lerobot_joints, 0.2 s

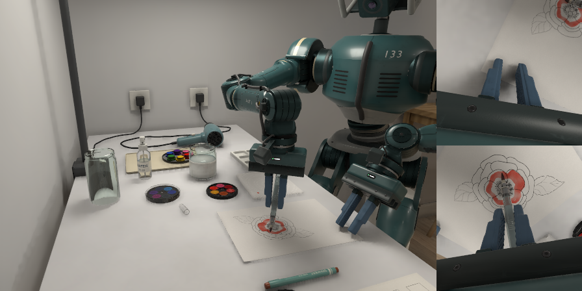R joints 78 12 -77 69 75 -95 34, 542 -45 48, 0 0 -100, 35 -94 0, 15. L joints 81 44 -103 120 -144 58 -108, 482 94 17, 59 -25 -77, -39 -92 1, 20. Torso joints 268. Base. Camera 1094 232 379, -75 -58 -32, -62 79 0
{"right_j1.pos": 77.9, "right_j2.pos": 12.4, "right_j3.pos": -76.8, "right_j4.pos": 68.8, "right_j5.pos": 74.9, "right_j6.pos": -95.4, "right_j7.pos": 33.7, "right_grip.pos": 13, "left_j1.pos": 81.2, "left_j2.pos": 43.5, "left_j3.pos": -103.5, "left_j4.pos": 119.7, "left_j5.pos": -144.0, "left_j6.pos": 57.7, "left_j7.pos": -108.4, "left_grip.pos": 18, "t1.pos": 267.9, "forward.pos": 0.0, "left.pos": 0.0, "turn_left.pos": 0.0}

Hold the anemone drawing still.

{"right_j1.pos": 77.9, "right_j2.pos": 10.8, "right_j3.pos": -76.8, "right_j4.pos": 67.9, "right_j5.pos": 74.6, "right_j6.pos": -95.4, "right_j7.pos": 34.4, "right_grip.pos": 13, "left_j1.pos": 81.1, "left_j2.pos": 43.4, "left_j3.pos": -103.6, "left_j4.pos": 119.4, "left_j5.pos": -143.9, "left_j6.pos": 57.5, "left_j7.pos": -108.5, "left_grip.pos": 18, "t1.pos": 267.8, "forward.pos": -0.1, "left.pos": 0.0, "turn_left.pos": 0.0}
